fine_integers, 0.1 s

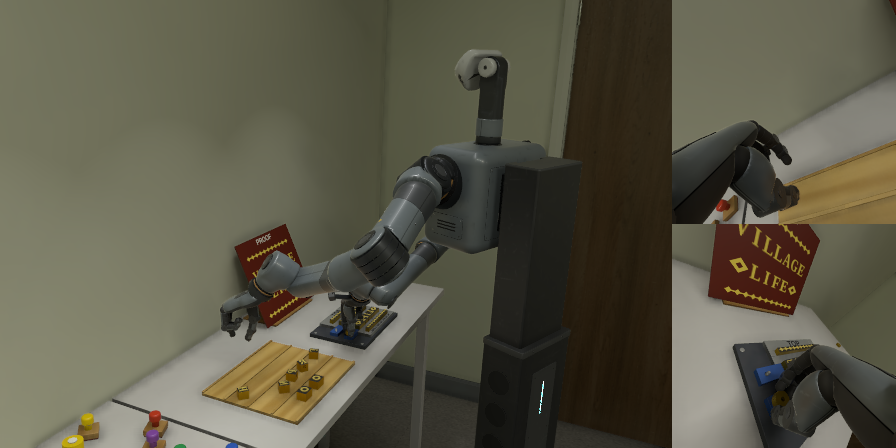R 364 162 840, 1 -2 -100, 86 -50 2, 19, tips 16 29 123, 25 64 125, 6 65 124, -13 40 60. L 366 532 933, 3 1 -100, -79 -61 -3, 16, tips 16 -24 123, 25 -68 125, 6 -44 75, -13 -40 66. Base. Camera -853 1256 1613, 73 -62 -27, -64 -77 2
36446,16194,83970,27039,15567,19,1870,1569,2905,12333,2503,6376,12463,560,6475,12434,-1325,4027,6012,36588,53165,93299,-27940,13782,-387,1590,1644,-2372,12330,2547,-6850,12495,560,-4373,7468,-1310,-4017,6648,0,0,0

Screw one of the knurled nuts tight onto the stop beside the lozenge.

36488,16121,84201,24480,19355,57,2349,1568,2553,12332,2503,6675,12460,560,6731,12434,-1325,4069,6000,36584,53036,93375,-27928,13780,-380,1601,1636,-2381,12332,2529,-6857,12492,560,-4361,7432,-1324,-4046,6628,8,-1,-5
